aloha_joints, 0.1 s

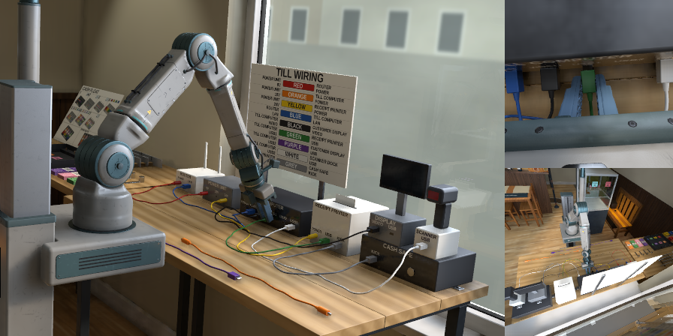R joints -8 39 -3 113 -42 0 46, 627 45 857, 47 1 -88, 3 -100 0, 16. Torso joints 521. Base. Camera -694 -1531 1410, 61 77 -19, 79 -61 7
[-0.133, 0.674, -0.052, 1.978, -0.737, 0.004, 0.810, 0.14, 0.521, 0.000, 0.000, 0.000]

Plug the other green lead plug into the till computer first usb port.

[-0.101, 0.695, -0.016, 1.935, -0.741, 0.028, 0.800, 0.00, 0.520, 0.000, 0.000, 0.000]
